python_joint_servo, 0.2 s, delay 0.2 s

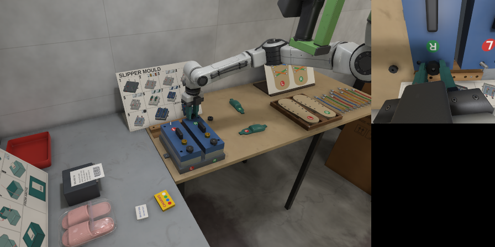R joints -1 77 -102 83 79 -77 -105, 806 360 85, 0 0 -100, -21 98 0, 29. Torso joints 487. Base. Camera -56 762 717, 75 -32 -58, -39 -92 1
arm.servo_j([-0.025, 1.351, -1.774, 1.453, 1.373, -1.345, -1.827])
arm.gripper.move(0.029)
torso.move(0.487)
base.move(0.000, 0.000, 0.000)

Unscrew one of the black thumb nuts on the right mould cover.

arm.servo_j([-0.034, 1.389, -1.819, 1.450, 1.418, -1.305, -2.569])
arm.gripper.move(0.044)
